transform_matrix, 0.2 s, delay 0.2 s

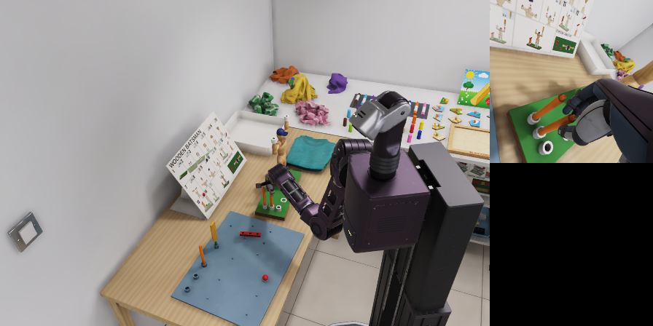R 275 -513 127, -1 -1 -100, 11 -99 1, 14, tips 12 26 104, 20 53 105, 5 51 105, -8 36 47, -18 35 43. Base. Camera 392 758 1335, -1 -77 -63, -99 8 -8
matrix: 0.994 0.107 -0.010 0.275 0.107 -0.994 -0.015 -0.513 -0.011 0.014 -1.000 0.127; gripper: 0.014; thumb: 0.012 0.026 0.104; index: 0.020 0.053 0.105; middle: 0.005 0.051 0.105; ring: -0.008 0.036 0.047; little: -0.018 0.035 0.043
base: 0.000 0.000 0.000

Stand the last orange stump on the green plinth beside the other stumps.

matrix: 0.994 0.109 -0.008 0.275 0.109 -0.994 -0.014 -0.512 -0.010 0.013 -1.000 0.138; gripper: 0.021; thumb: 0.012 0.022 0.104; index: 0.020 0.057 0.105; middle: 0.006 0.056 0.105; ring: -0.008 0.035 0.053; little: -0.018 0.034 0.047
